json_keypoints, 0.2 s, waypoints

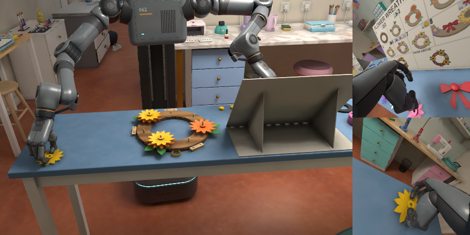R 690 -452 3, 1 0 -100, 94 -33 1, 12, tips 18 26 107, 26 66 109, 6 44 74, -13 40 66. L 524 378 87, 0 0 -100, -82 -58 0, 12, tips 17 -26 107, 26 -66 109, 6 -43 75, -13 -41 67. Base. Camera 1541 -133 603, -86 13 -49, 16 99 -2
{"right": {"points": [688.0, -451.8, 122.6, 674.5, -446.7, 2.4, 704.8, -457.3, 2.8], "thumb": [17.5, 26.2, 107.1], "index": [25.7, 66.0, 109.0], "middle": [5.6, 43.6, 74.3], "ring": [-13.1, 40.2, 66.5]}, "left": {"points": [524.2, 378.1, 206.9, 511.2, 368.7, 86.9, 537.5, 387.3, 86.9], "thumb": [17.3, -26.2, 107.5], "index": [25.7, -66.2, 109.2], "middle": [5.6, -43.5, 74.5], "ring": [-13.1, -40.5, 66.6]}, "base": [0.0, 0.0, 0.000]}

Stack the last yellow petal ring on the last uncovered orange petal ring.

{"right": {"points": [687.8, -451.5, 119.3, 674.2, -446.6, -0.9, 704.3, -457.2, -0.5], "thumb": [17.5, 27.1, 107.1], "index": [25.7, 66.7, 108.6], "middle": [5.6, 43.6, 73.7], "ring": [-13.4, 40.9, 65.8]}, "left": {"points": [524.3, 377.8, 207.2, 511.7, 368.6, 87.2, 537.3, 386.7, 87.3], "thumb": [17.0, -26.8, 107.7], "index": [25.9, -66.3, 109.5], "middle": [5.6, -43.7, 73.7], "ring": [-13.2, -40.5, 66.7]}, "base": [0.0, 0.0, -0.001]}
